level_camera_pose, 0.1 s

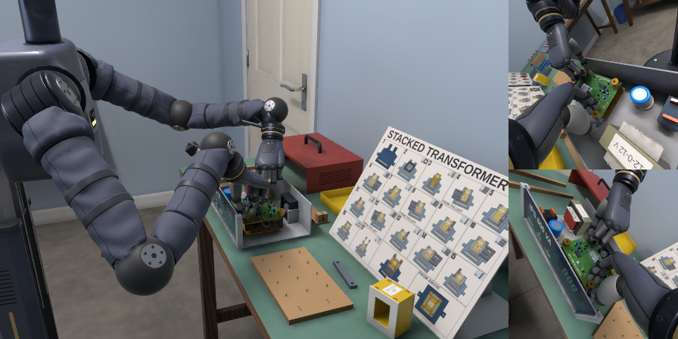R -26 505 997, 0 100 -1, 65 1 76, 9, tips 13 33 124, 24 57 124, 6 58 124, -10 42 57, -21 40 51. L 18 505 1129, 0 100 0, 18 0 98, 10, tips 16 -34 124, 24 -58 125, 5 -58 124, -10 -42 56, -22 -42 51. Base. Camera 1397, -1 37 93, 100 2 0
R493626499500600499565501576009t500500500i500500500m500500500r500500500l500500500 L504626532500600500518500598010t500500500i500500500m500500500r500500500l500500500 B500500500

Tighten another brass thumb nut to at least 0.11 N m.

R493626499500600499562501579013t500498500i500503500m500503500 L505626532500600500514500599013t500502500i500497500m500497500r500501500l501501501
